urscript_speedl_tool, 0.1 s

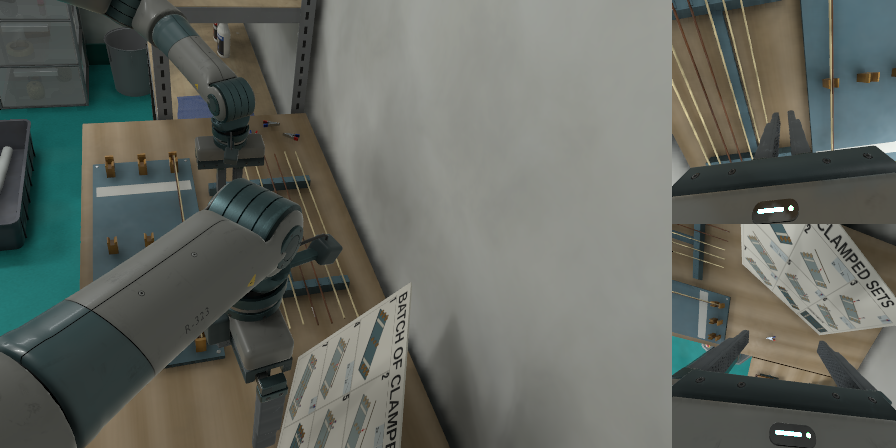R -24 615 357, 0 100 0, 41 0 -91, 128. L -114 851 916, -1 100 0, -96 -1 -28, 15. Base. Camera 917, 9 69 72, 99 -14 0

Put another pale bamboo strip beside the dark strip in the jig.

speedl(in_tool([0.000, 0.000, 0.000, 0.00, 0.00, 0.00]), a=5) # right
rq_move(0) # right
speedl(in_tool([0.000, -0.063, 0.034, 0.00, 0.00, 0.00]), a=5) # left
rq_move(224) # left
set_base([0.000, 0.000, 0.00])
